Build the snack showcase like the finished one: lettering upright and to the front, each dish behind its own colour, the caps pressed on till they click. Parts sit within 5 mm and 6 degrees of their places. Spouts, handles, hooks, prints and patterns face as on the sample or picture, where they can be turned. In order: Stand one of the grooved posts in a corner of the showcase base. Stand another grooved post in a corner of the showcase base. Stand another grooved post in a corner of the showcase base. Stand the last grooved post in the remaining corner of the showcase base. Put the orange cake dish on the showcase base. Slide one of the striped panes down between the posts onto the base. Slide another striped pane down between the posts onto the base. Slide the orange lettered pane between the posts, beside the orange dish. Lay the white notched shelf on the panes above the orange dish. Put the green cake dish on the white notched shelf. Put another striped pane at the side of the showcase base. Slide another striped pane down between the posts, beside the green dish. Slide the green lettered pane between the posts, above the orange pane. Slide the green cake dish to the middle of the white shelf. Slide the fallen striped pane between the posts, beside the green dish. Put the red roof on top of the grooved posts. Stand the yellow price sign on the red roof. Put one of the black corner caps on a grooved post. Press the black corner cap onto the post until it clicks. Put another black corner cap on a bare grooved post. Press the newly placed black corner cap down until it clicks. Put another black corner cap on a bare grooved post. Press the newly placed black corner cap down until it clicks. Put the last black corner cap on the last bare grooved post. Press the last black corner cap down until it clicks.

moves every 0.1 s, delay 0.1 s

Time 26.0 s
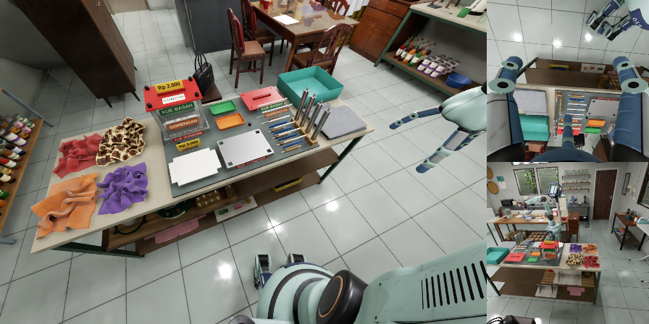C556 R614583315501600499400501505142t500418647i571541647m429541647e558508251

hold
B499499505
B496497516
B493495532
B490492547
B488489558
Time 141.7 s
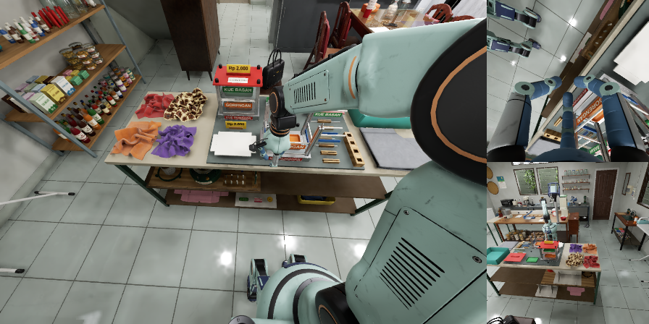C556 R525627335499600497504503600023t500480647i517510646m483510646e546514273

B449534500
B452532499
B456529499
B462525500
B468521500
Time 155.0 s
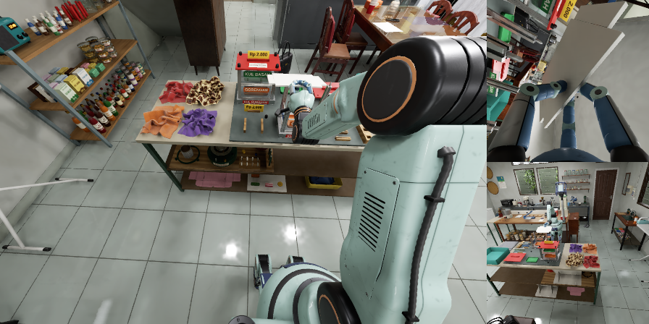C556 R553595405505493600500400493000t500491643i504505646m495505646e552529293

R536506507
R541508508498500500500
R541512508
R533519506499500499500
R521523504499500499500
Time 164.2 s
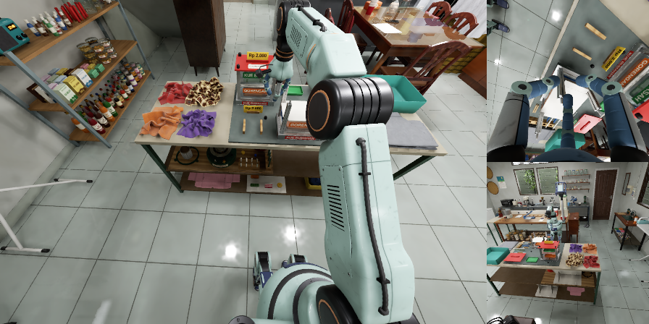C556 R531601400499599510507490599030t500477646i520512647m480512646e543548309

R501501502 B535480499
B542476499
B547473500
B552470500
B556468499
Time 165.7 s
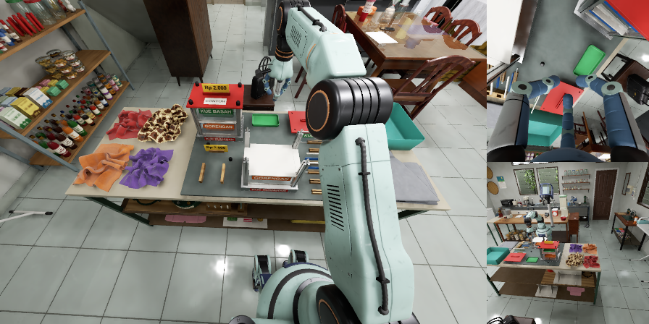C556 R530602400499599510507490599030t500477646i520512647m480512646e542549308

B521488499
B513492500
hold
hold
hold
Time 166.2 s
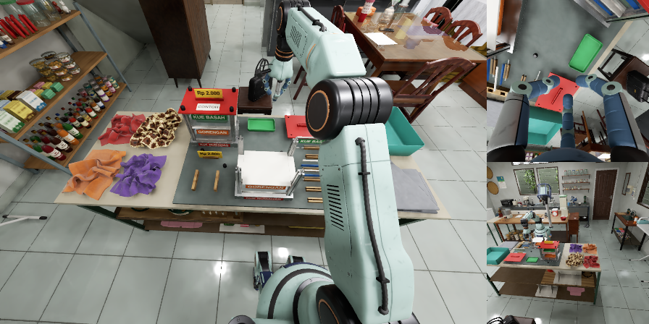C556 R530602400499599510507490599030t500477646i520512647m480512646e542549309

hold
hold
hold
hold
R499506502
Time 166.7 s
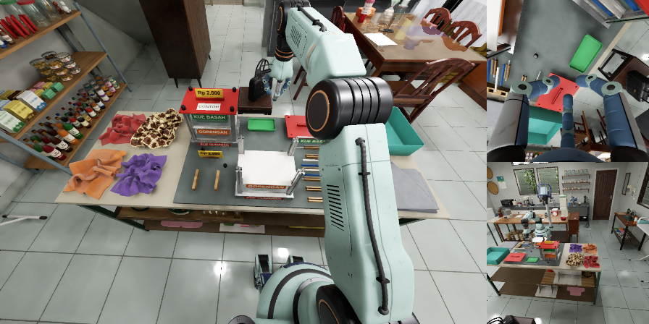C556 R530602400499599510507490599030t500477646i520512647m480512646e542548309

R498515505
R496525508501500500500
R494533510
R493541512501500500500
R492547515
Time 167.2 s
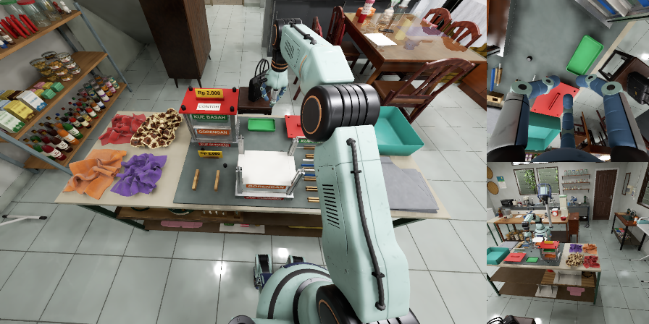C556 R528617405499599511507489599030t500477646i520512647m480512646e541555312

R492547515502500501500
R492548515
R492548514502500500500
R493548514
R494542512502500500500
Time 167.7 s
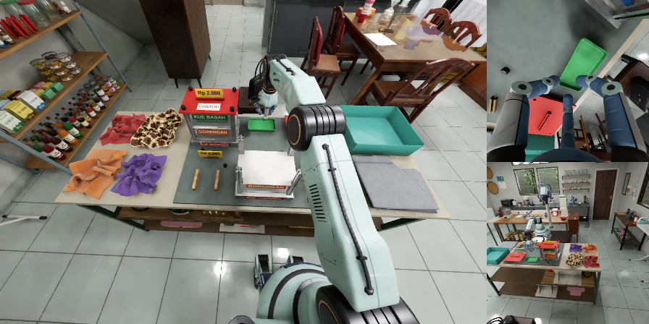C556 R524643413499599513507487599030t500477646i520512647m480512646e538574319

R496535509
R497527506
R498519504501501501500
R499513502
R500508500501500500500
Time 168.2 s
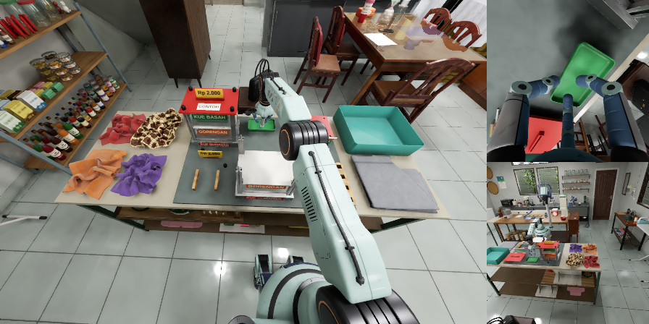C556 R522657416498599515508485599030t500477646i520512647m480512646e537585322

R500505500
hold
R500502500
hold
hold
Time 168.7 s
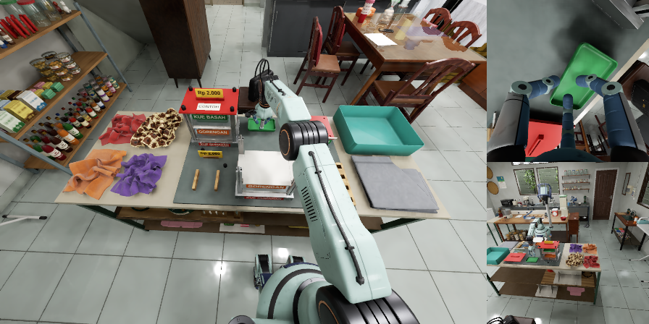C556 R522658416498599516508485598030t500477646i520512647m480512646e537584322

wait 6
R503504500500499500500
R505508501500498500500
R505511501500497499500
R504513501
R502515501500499500500
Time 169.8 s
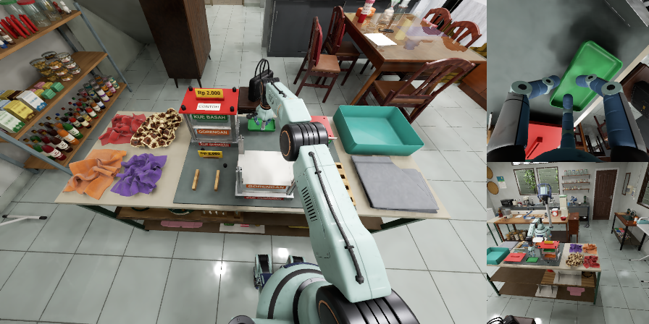C556 R524662416498599515504485599030t500477646i520512647m480512646e538587322

R501516500
R500515500
R500511500
hold
hold
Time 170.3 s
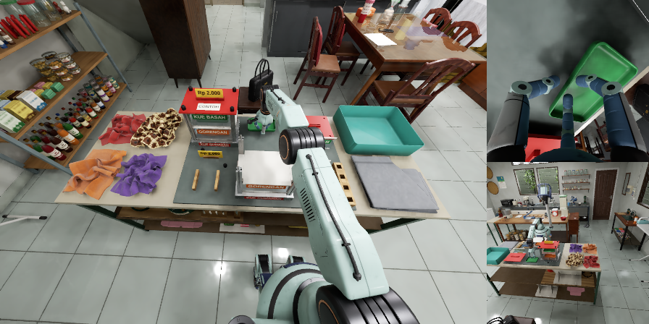C556 R524669416498599515504485599030t500477646i520512647m480512646e538591323

hold
Rt500505500i495497500m504498500
hold
Rt500505500i495497500
Rt500505500i495497499m504498500
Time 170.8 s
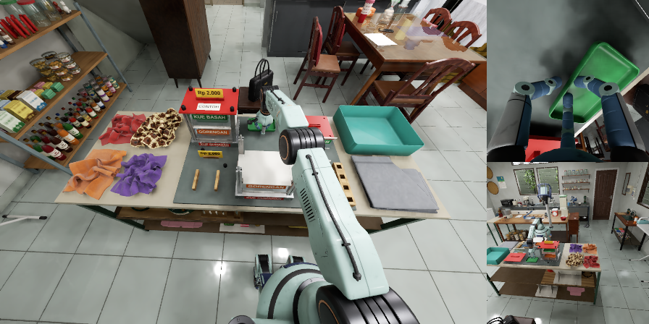C556 R524669416498599515504485599022t500482646i516509647m483510646e538591323

Rt500505500i495497500m504498500
Rt500505500i495497500m504498500
Rt500505500i496498500m504497500
Rt500505500i495497500m504497500
Rt500505500i495497500m504497500
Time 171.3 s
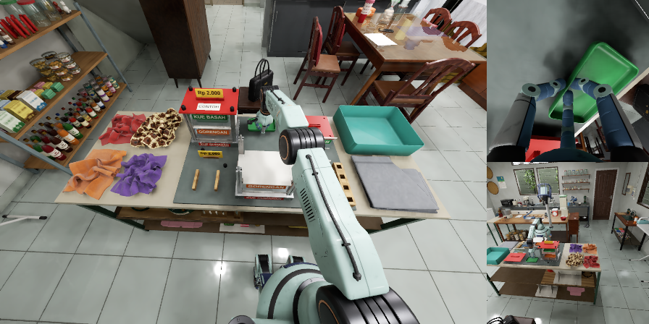C556 R524669417498599515504485599008t500489647i510506647m488507647e538591323

Rt500499500i499499500m504497500
Rm505497500
R500501500t500499499m505497499
Rm505497499
Rt500506498i493495496m506496496
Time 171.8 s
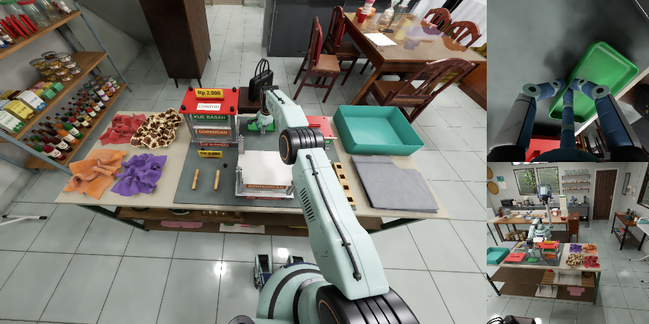C556 R524669417498599515504485599004t500488647i508505647m494505647e538591323

Rt500514493i483490489m515490489
Rt500520488i475485481m523486481
Rt500521487i475485479m524485480
Ri476485480
hold
hold
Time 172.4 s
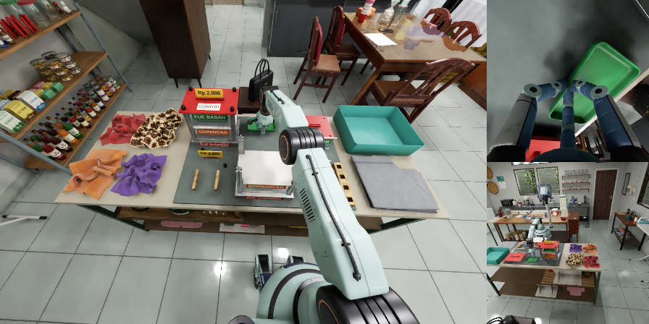C556 R524669416498599515504485599000t500491646i506504646m495504645e538591323

R500492501
R500483500
R500473499
R499464498499500500500
R499455493498500500500
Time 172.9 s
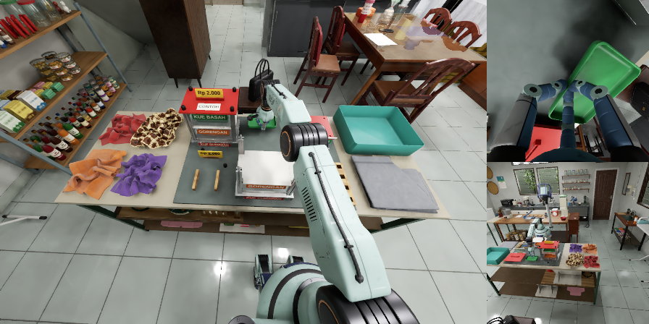C556 R524658416498599515504485599000t500491646i506504646m495504645e538585322

R499451488
R499451481498499499500
R499453473
R498459467498500500500
R498463461497500500500
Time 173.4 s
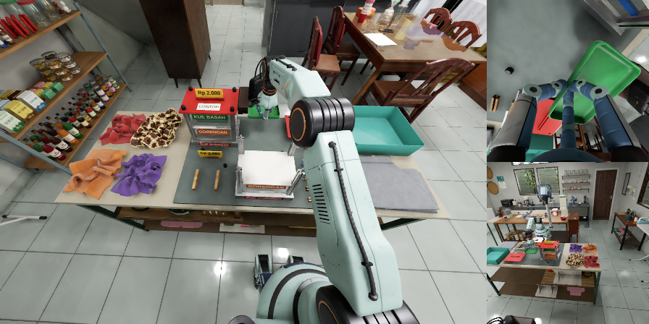C556 R523633404498599513503487599000t500491646i506504646m495504645e539556312

R497470458
R497473454498500500500
R497476452498500500500
R497478452497500500500
R497479452
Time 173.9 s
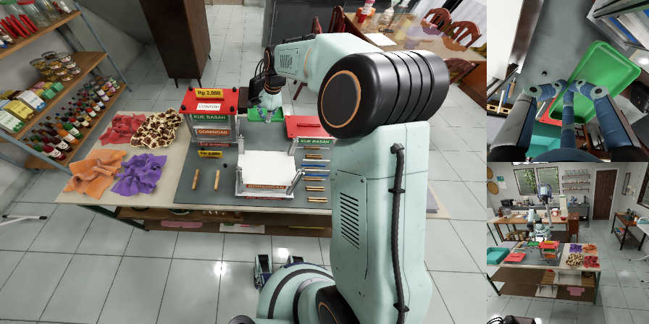C556 R522619378499600509503491600000t500491646i506504646m495504645e540530293

R496480453498500499500
R496479452497500499500
R497479451
R497480451497500500500
R497483451
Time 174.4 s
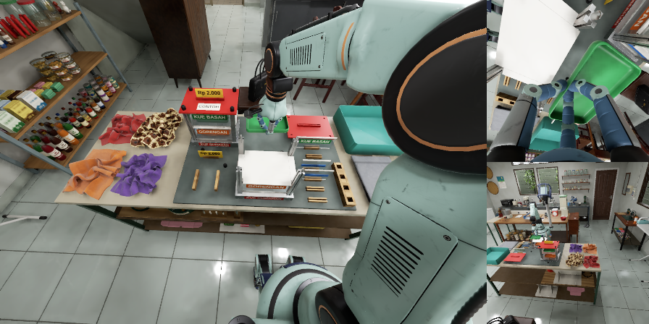C556 R520607349499600506503494600000t500491646i506504646m495504645e543515271

R496490450497500500500
R497500450497500500500
R497518459497500500500
R498532469497500499500
R498539482497500499500
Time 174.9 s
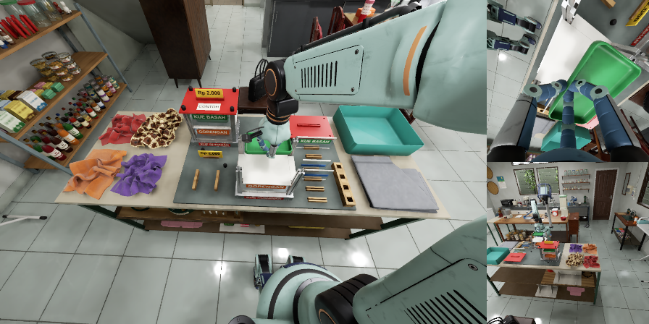C556 R519613328500600503503497600000t500491646i506504646m495504645e546509256

R499540491497500500500
R500532497
R500523499
R500515500
R500509500
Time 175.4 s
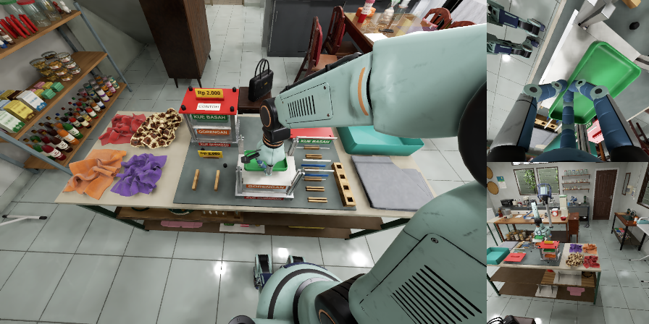C556 R519629325500600500503500600000t500491646i506504646m495504645e543511263

R500505500
R500503500
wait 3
R500500500
hold
hold
R499503499504501500500
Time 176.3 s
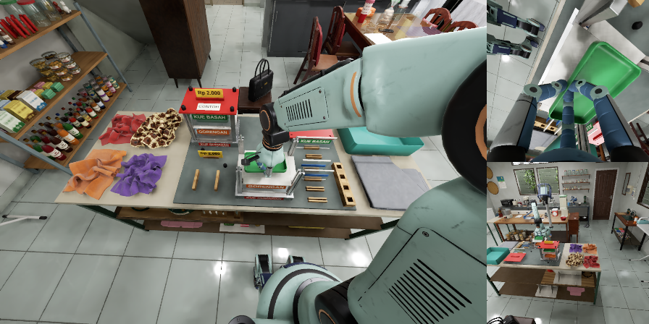C556 R519630325500600501503499600000t500491646i506504646m495504645e543512264

R499505497507501501500
R499506496508501501500
R499506497508501501500
R499507499
R499507499
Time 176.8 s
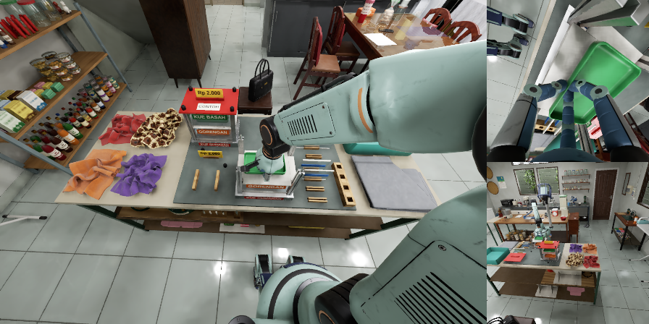C556 R518634324499599512504488599000t500491646i506504646m495504645e544511261

R499505500
hold
hold
hold
Rt500510495i487492492m512492492
Rt500501500i499500500m501500500
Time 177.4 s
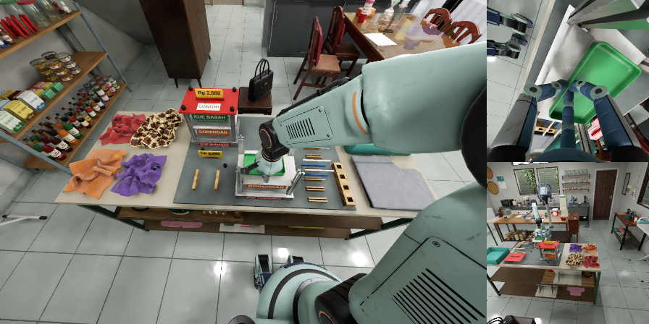C556 R518635324499599512504488599000t500490646i506504646m495504646e543511262

Rt500498500i502501500m498501500
Rt500496499i503502499m497502499
Rt500490499i510505499m490505499
Rt500488500i510505500m490505500
Rt500492501m491504501
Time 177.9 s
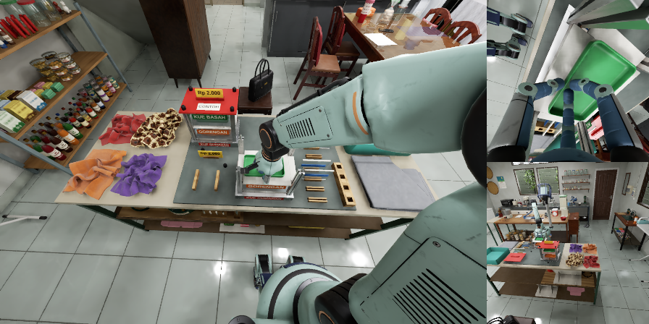C556 R518635324498599512504488599022t500479646i515509646m486509646e543511262

Rt500498501
hold
Rt500502500
Rt500501500
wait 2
R500492500t500497500i503501500m497502500
R500482500
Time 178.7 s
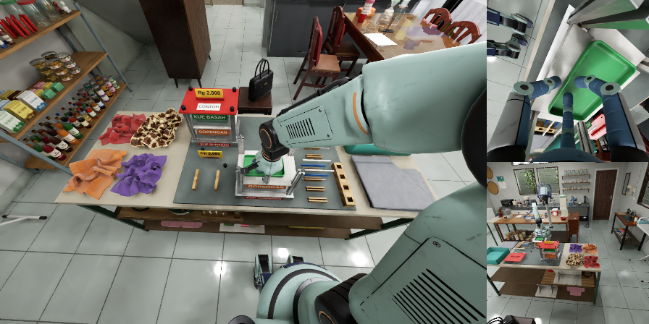C556 R518633324499599512504488599026t500479647i518511646m482511646e544510261

R501471500
R504462501499500500500
R511457503498500500500
R520457505497500500500
R533469508497500499500
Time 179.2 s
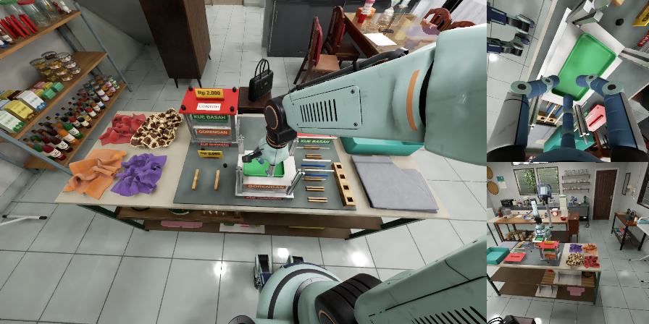C556 R523613325498599510504490599032t500476647i520512646m480512646e549507249

R545484512497500499500
R551501513497500499500
R552513513498500499500
R551520513498500499500
R551524512
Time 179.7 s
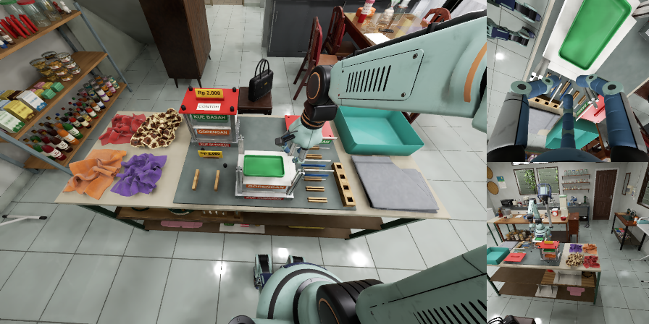C556 R549614332499600505504495600032t500476647i520512646m480512646e551508254

R550528512499500499500
R546530511499500499500
R541534510498500498500
R533534508
R522529506499499499500
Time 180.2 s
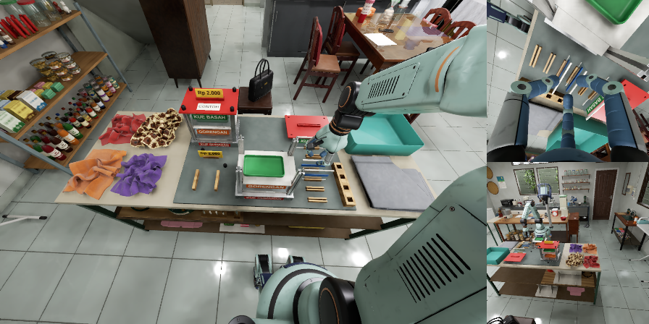C556 R572630337499600501504499600032t500476647i520512646m480512646e557514270

R513523503
R506517501499500499500
R502511500
R500507500
R500504500
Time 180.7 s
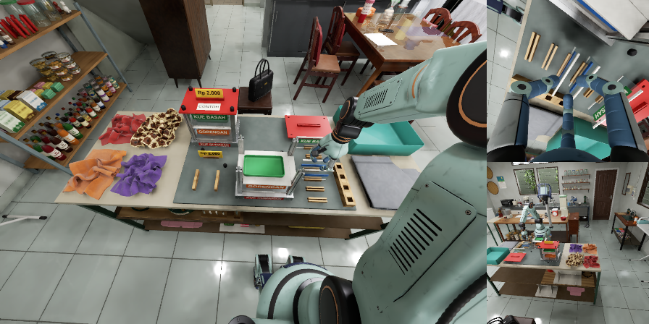C556 R576638338500600500503500600032t500476647i520512646m480512646e559518276

hold
hold
hold
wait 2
R503507500
R506513500
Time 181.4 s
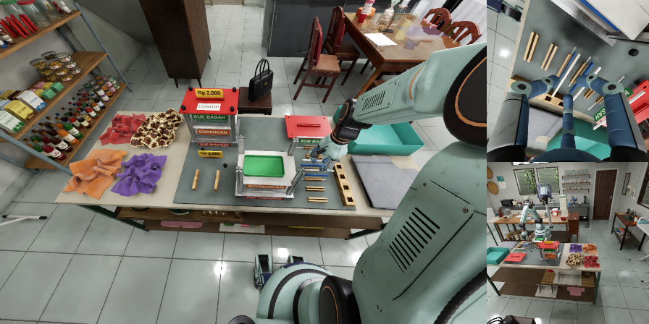C556 R577641338500600500503500600032t500476647i520512646m480512646e560519277

R509517500
R509519500
R506521499
R502520500
R500517500
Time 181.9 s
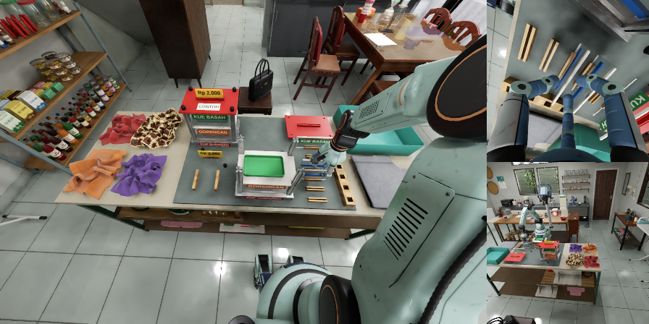C556 R580651338500600500503500600032t500476647i520512646m480512646e563523283

R499513500
R500507500
R500502500
hold
hold
Rt500505500i496498500m503498500
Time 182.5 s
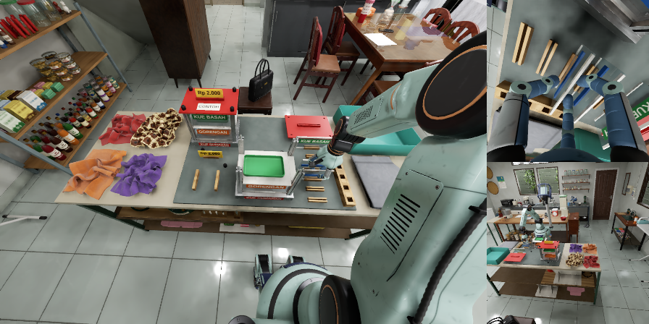C556 R579654338500600500503500600032t500476647i520512646m480512646e563525286

hold
Rt500505500m503498500
Rt500505500i496498500m504498500
Rt500505500i496498500m503498500
Rt500505500i496498500m504498500
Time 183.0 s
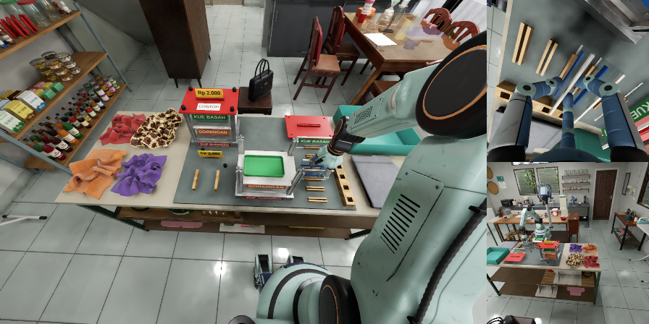C556 R579654338500600500503500600019t500484647i515509646m484510646e563525286

Rt500505500i496498500m504497500
Rt500505500i496498500
Rt500505500i496497500m504497500
Rt500505500i496497500m504498500
Rt500500499i500499500m504497500
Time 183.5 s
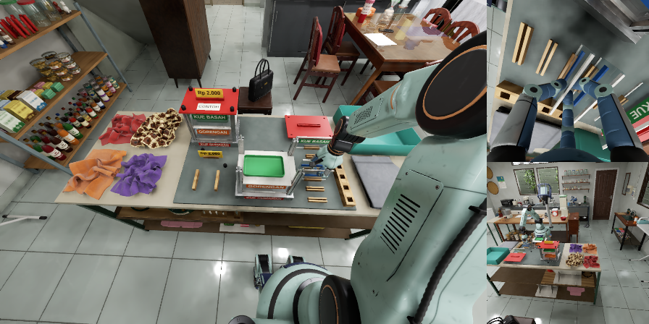C556 R579653338500600500503500600008t500490647i511507647m489507647e563525286

Rm505497500
Rt500499499m505496499
Rm503498500
Rt500509496i489494494m509494494
Rt500517491i480489487m517489487
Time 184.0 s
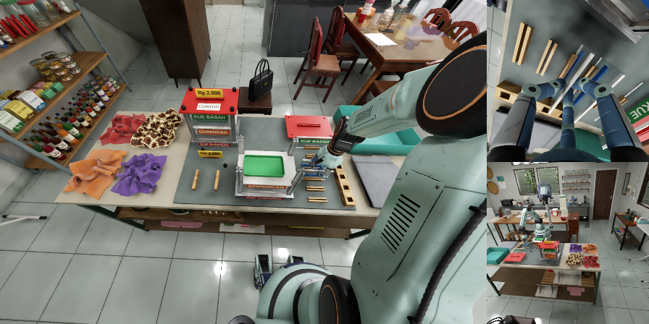C556 R579654338500600500503500600005t500488647i510506646m493505647e563525286

Rt500522486i475485481m523485480
Rt500521487
hold
Rm521485482
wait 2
R500492500
R500482500500501500500
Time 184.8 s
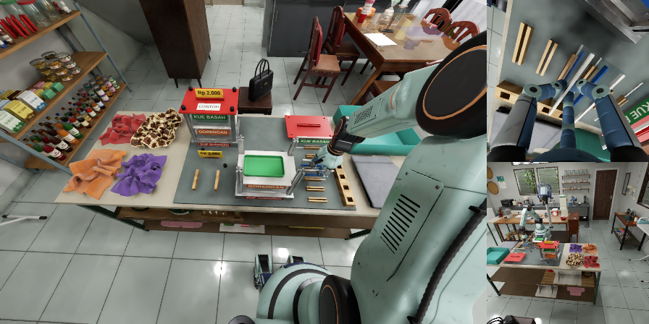C556 R579652338500600500503500600000t500491646i506504644m495504645e563524285

R500473500500504500500
R500466500500507500500
R500457500500511500500
R500449501499515500500m520484483
R500446500499516501500
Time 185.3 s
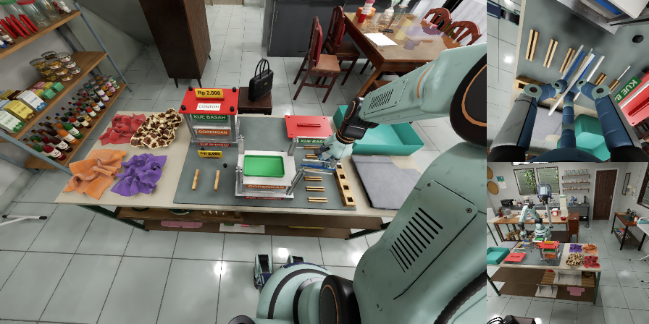C556 R579629338500600500523500597000t500491646i506504644m495504645e560516273

R499444500499517501500
R497445500499518501500
R494447501499518500500
R487450501500519500500
R480457500500519501500
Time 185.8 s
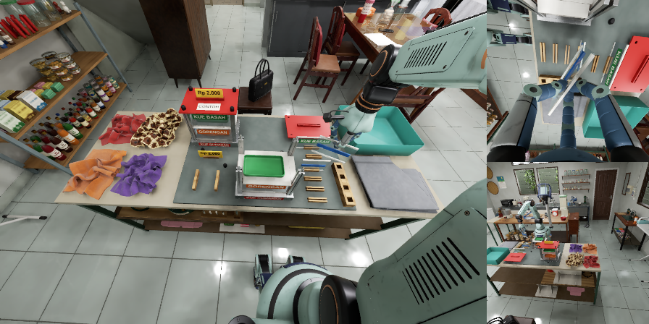C556 R575600338499600500555500584000t500491646i506504644m495504645e555510260

R473464499499519501500
R466469499499519501500
R459477500499519501500
R453484499499519501500
R448489499499519501500t501521487m519484483
